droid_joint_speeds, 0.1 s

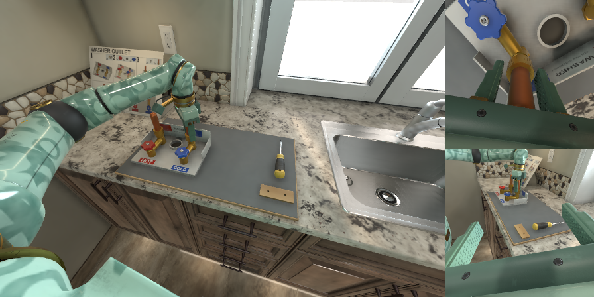R joints 3 40 40 125 -83 100 -90, 340 -293 266, 30 95 -7, 91 -27 31, 110. L joints 83 50 -70 88 -142 123 134, 529 316 97, 1 0 -100, 65 76 1, 44. Torso joints 343. Base. Camera 140 31 470, 67 27 -69, 38 -93 0

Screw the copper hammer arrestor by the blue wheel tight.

[0.00, 0.00, 0.00, 0.00, 0.00, 0.00, 0.00, 0.00, 0.11, 0.03, -0.18, -0.01, 0.18, -0.15, -0.98, 0.60, 0.000, 0.000, 0.000, 0.00]
